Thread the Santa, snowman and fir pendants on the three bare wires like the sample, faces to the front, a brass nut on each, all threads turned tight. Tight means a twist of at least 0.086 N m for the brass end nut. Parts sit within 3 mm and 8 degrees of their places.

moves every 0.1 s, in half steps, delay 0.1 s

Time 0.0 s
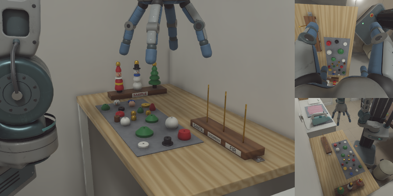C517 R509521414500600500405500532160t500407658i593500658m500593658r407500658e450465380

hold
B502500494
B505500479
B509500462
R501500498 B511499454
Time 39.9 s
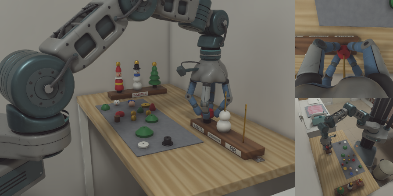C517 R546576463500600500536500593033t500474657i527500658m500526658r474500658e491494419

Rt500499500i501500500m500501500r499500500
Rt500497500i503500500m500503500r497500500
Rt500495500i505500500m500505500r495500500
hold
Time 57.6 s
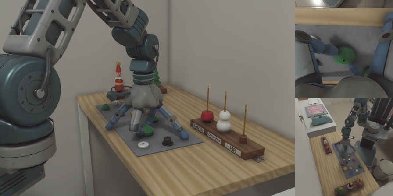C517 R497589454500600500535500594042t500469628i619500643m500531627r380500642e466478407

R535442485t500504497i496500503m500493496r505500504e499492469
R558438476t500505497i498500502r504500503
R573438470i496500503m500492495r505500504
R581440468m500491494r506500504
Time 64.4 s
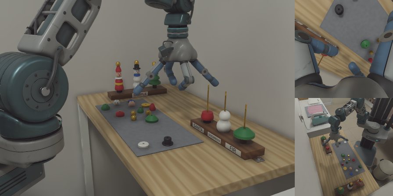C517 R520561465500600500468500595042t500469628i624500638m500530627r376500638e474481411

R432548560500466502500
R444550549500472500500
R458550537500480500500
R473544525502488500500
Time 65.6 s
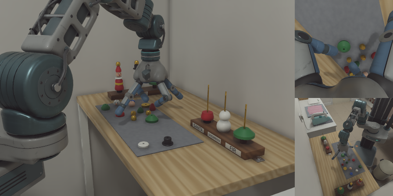C517 R503578481500600500441500581042t500469628i624500638m500530627r376500638e470485423

R500540500e506522509
R498542500
R500540500
R500536500
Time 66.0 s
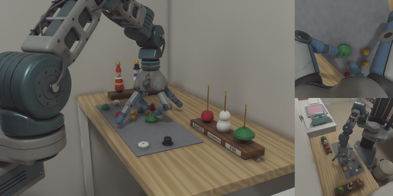C517 R503587481500600500441500581042t500469628i624500638m500530627r376500638e471488425

R500528500
R500520498
R500510500
Ri498500502
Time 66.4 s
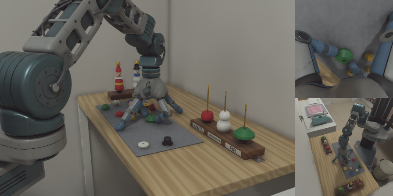C517 R503592481500600500441500581042t500469628i626500636m500530627r375500638e473490426

hold
Rt500505499m500495500
Ri498500502
Rt500505500
Rt500505500m500495500
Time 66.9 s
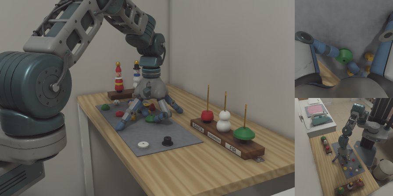C517 R503592481500600500441500581034t500473627i626500636m500526627r375500637e473491427

Rt500501499m500498498r501500501
Rt500501498i496500504m500497497r503500503
Ri494500505r505500504
R498502500t500503498i493500506m500495497r506500505
R498498500r506500506
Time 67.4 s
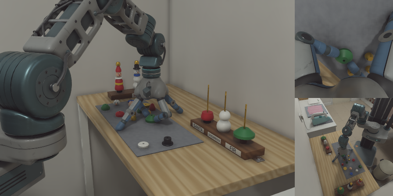C517 R503592481500600500441500581033t500474627i626500637m500526627r376500638e473491427

R500492500
R500484500t500504498i493500506m500494497r507500506
R500470500
R500454500t500505497i493500505m500493495r504500503
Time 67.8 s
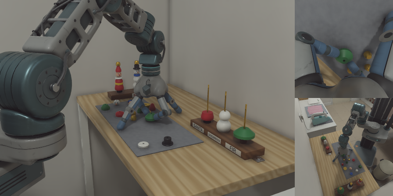C517 R503589481500600500441500581033t500474627i620500642m500526628r382500643e472490426

R501434498500504500500i493500505m500492494r505500504
R505416495500510500500t500505496i493500505r506500504
R514406488500516500500m500491493
R524402480500522500500t500506496i495500504e496476468
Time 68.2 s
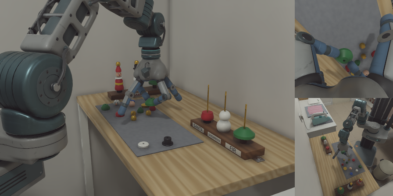C517 R504574480500600501445500584033t500474627i612500647m500526628r388500648e470484422

R536408469498528500500i494500504m500490492r505500503
R546416460498530500500t500506495i493500504r506500504
R556430451500532502500t500507495i493500504m500489491r507500504
R564442443500534502500i493500504m500488491r506500503
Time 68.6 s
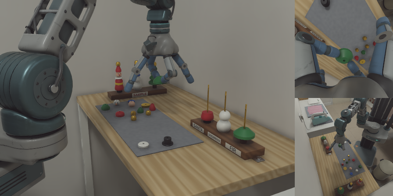C517 R512555473500600500463500593032t500474627i606500651m500526628r394500652e470479415

R573456435498536500500
R575470434498534500500i495500502r505500502
R576482434500534500500
R579490429500536500500e535514475
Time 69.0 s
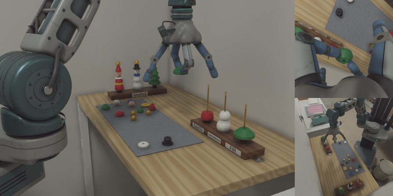C517 R526547459500600500488500599032t500474627i599500655m500526628r400500654e475478409

R580500431500536498500
R579508429500534498500
R578516431500532500500
R576522432500530500500i499500501m500488490r501500501
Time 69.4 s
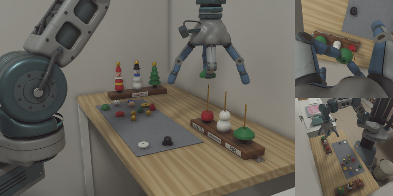C517 R543547444500600500513500599032t500474627i598500655m500526628r401500655e482480404

R571528437500526498500
R563530445500522498500
R551532457500518498500
R539532466500512500500
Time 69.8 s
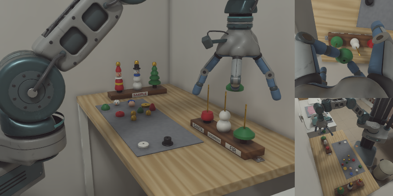C517 R557553431500600500531500595032t500474627i597500656m500526628r402500656e491485401

R524526480500506500500
R512520489e509514494
R503512497e501508496
Re500504498
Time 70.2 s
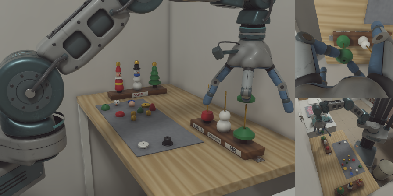C517 R562558427500600500535500594032t500474627i597500656m500526628r402500656e495489400

R500500502500500498500
hold
hold
hold
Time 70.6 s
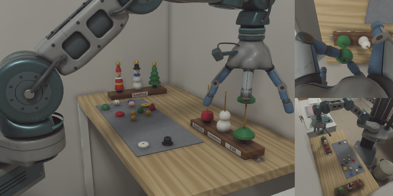C517 R562558427500600500535500594032t500474627i597500656m500526628r402500656e495490400

R500504498
R500508498
R500512498
R500514498
R500516500
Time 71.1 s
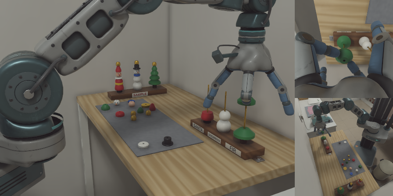C517 R562560427500600500535500594032t500474627i597500656m500526628r402500656e495490399

R500518500
R500528500
R500538500
R500546500
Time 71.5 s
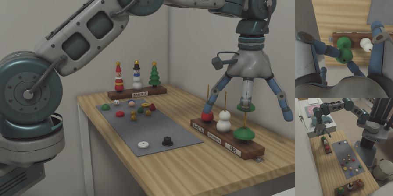C517 R562563427500600500535500594032t500474627i597500656m500526628r402500656e495491399

R498550500
R500542500
R500530500t500505497m500491493
R500516500t500502499m500497498
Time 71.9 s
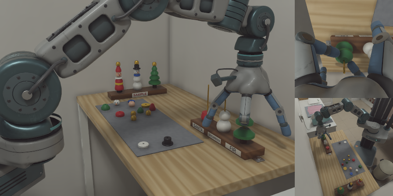C517 R562574427500600500535500594032t500474627i597500656m500526628r402500656e496493399

Rt500499500m500501500
R500498500t500497500m500504500
Rt500495500m500505500
Rt500496500i509500495r491500495
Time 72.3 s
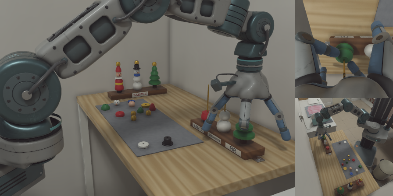C517 R562576427500600500535500594034t500473627i597500656m500527628r402500656e497494399

Ri517500490r485500491
Ri518500489r482500489
Ri517500489r486500490
Ri512500491r489500491
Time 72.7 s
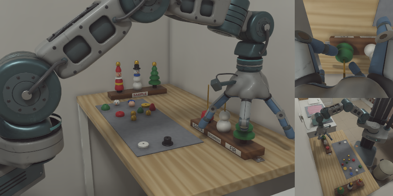C517 R562576427500600500535500594043t500469628i610500648m500531628r390500649e497494399

Ri508500493r491500493
Rr495500496
Ri503500498r497500497
Rr498500499
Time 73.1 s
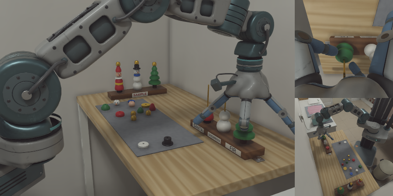C517 R562576427500600500535500594043t500469628i623500639m500531628r378500639e497494399

R500488500
R500470500
R500444500
R500422500e493486498
R492410508t500505499m500495499
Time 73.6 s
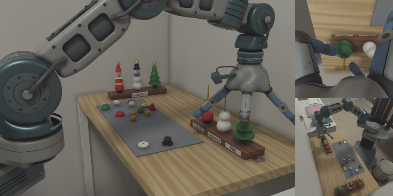C517 R562570427501600500535500594043t500469628i624500639m500531628r376500638e496492399

R476412518
R454428538499498502500t500503500m500498500
R433454555499496502500t500501499i499500500m500497498r501500501
R420478567500496500500t500500501i500500499m500499500r500500499
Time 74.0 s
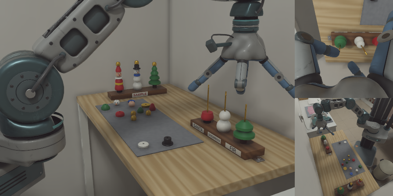C517 R557552431500600500535500594034t500473627i624500638m500527627r376500638e491486400

R414492570500494500500t500502499i498500501m500497498r501500501
R414498569500494502500t500504498i496500504m500494497r505500504e457482510
R416504570500494502500t500501500i501500499m500500501r499500500
R416506568500494502500i502500499
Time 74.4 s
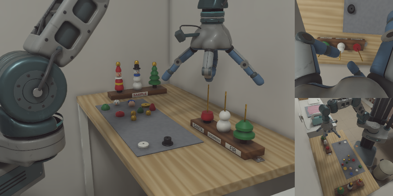C517 R540549445501600500531500595030t500475626i622500640m500524626r377500639e481480404

R414508570500492500500
R416512570500492500500
R418514568500494502500
R416516568500494502500
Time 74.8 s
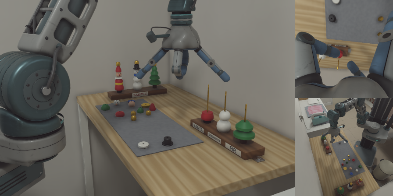C517 R522551460501600500526500596031t500475627i624500638m500525627r376500638e473477408

R416518570500492502500
R416518570500492500500e475506533
R418520569500492500500
R417522566500492502500
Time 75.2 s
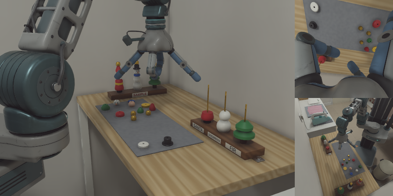C517 R505555475500600499522500598031t500475627i624500638m500525627r376500638e467476415

R418526568500492502500
R420528567502494500500
R420528567502494500500
R419532565500494500500
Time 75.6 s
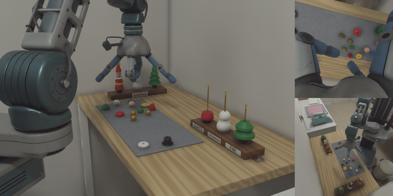C517 R488560490500600500517500599031t500475627i624500638m500525627r376500638e463478424

R420536567500494502500e478526555
R423538564500494502500
R429538556502494500500
R442540547502496500500
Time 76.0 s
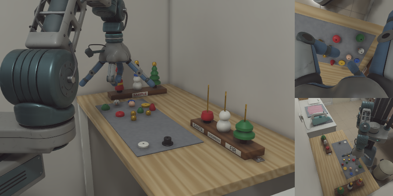C517 R471567504500600499513501599031t500475627i624500638m500525627r376500638e458482436

R456540538
R471536526
R483530514500498500500
R493520506
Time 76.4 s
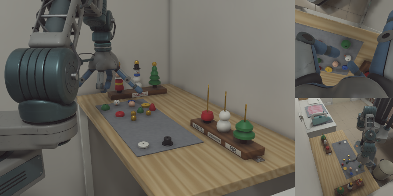C517 R461576512500600500511500599031t500475627i624500638m500525627r376500638e454486445

R498508500
hold
hold
hold
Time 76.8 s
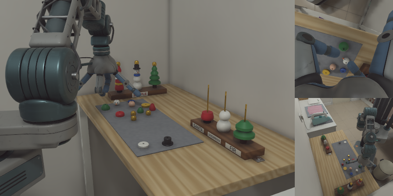C517 R460578513500600500510500599031t500475627i624500638m500525627r376500638e454487446

R502514501
R502528501
R502540501
R502542500
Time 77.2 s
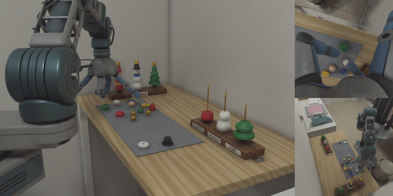C517 R461581513500600500510500600031t500475627i624500638m500525627r376500638e454488447

R502542500
R500536500
R500528500
R500520500e500514502
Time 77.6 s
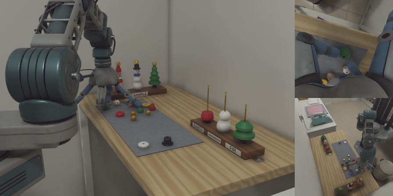C517 R461590513500600499510501600031t500475627i624500638m500525627r376500638e454492450

hold
R500506498500500502500
hold
Rt500505500m500495500
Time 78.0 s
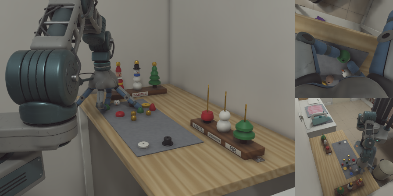C517 R461592513501600500510500599031t500475627i624500638m500525627r374500636e454493450

hold
R502502500t500505500m500495500
Rt500500499m500499498
Rt500500498i498500502m500498497r504500504
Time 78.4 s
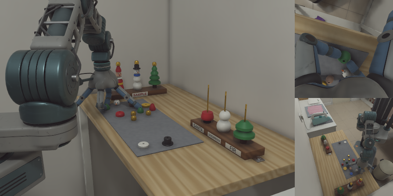C517 R461592513501600500510500600024t500479627i624500638m500522628r374500636e454493450

R502500500t500502498i497500503m500496497r505500505
R502496500i496500503m500497499r506500505
R500490498i497500503m500496499r506500505
R500482498t500503499i497500503m500496498r506500505
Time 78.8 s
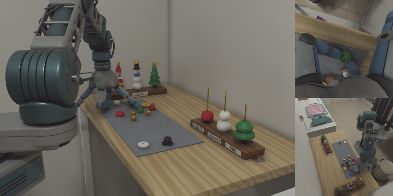C517 R461591513501600500510500599024t500479627i621500641m500521627r376500638e454493450

R500468500t500503498i494500505m500495496r507500506
R504452499i496500503m500494496r507500505
R514434488t500504497m500494495r507500505
R529422474500502500500i498500501m500493495r507500505
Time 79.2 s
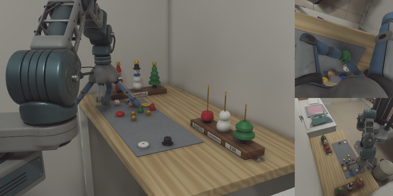C517 R461585513500600500510500600024t500479627i616500645m500521628r383500644e454490448

R550424459500504500500i495500503r505500504
R564432449500506500500t500505496i494500504m500492494r505500504
R574444441498506500500i493500505r506500504
R577450436498506500500i493500504m500491493r504500502
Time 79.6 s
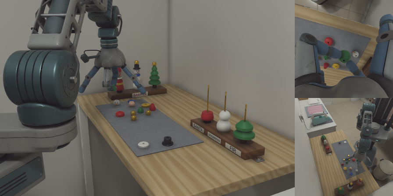C517 R470570505500600501512499599024t500479627i612500648m500521628r390500649e457482437

R579456435498506500500t500506496i494500504
R581460435500506500500t500506495i495500503m500490492r503500501
R582466432500506500500i495500503r505500503e526492448
R582468432498506500500e525496451
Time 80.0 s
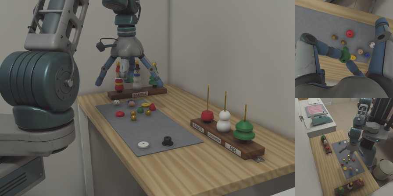C517 R487560491500600500517500599023t500479627i605500652m500521628r395500652e462478425

R582472431498506500500t500507495m500489491r505500503
R582474432500506498500i497500501r504500502
R584476432500508498500
R584478430500508500500
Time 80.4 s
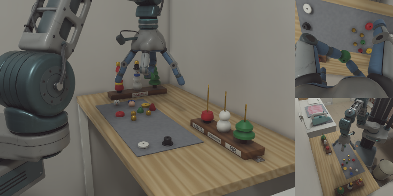C517 R504554477500600500521500598023t500479627i601500655m500521628r400500655e467476415

R586482431500508500500i498500501r502500501
R586484431500508500500
R586486430498508499500
R586490430498506499500e534516479
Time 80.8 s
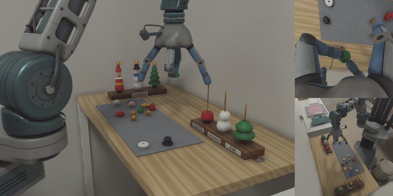C517 R521549461500600501526500596023t500479627i598500655m500521628r402500656e473476409

R584494430500506500500e539520476
R586496430500506500500e540520480
R586502430500506498500e541522484
R584508432500506498500
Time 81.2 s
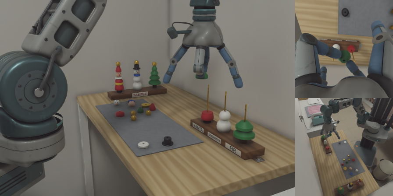C517 R539548446499600500531500595023t500479627i598500656m500521628r403500656e481480404

R580516433500506498500
R572524441500504500500
R555532458
R540536470500502498500
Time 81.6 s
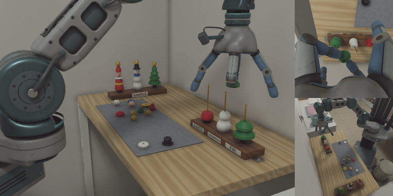C517 R556551432499600500534500594023t500479627i598500656m500521628r403500656e491486401

R522534482
R510528491500502498500
R503516497
hold
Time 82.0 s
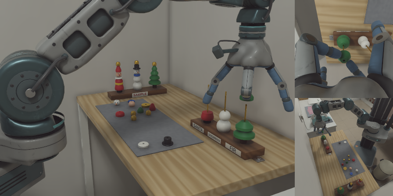C517 R562557427500600500535500594023t500479627i598500656m500521628r403500656e495489400

hold
hold
hold
R498504500
R498508500
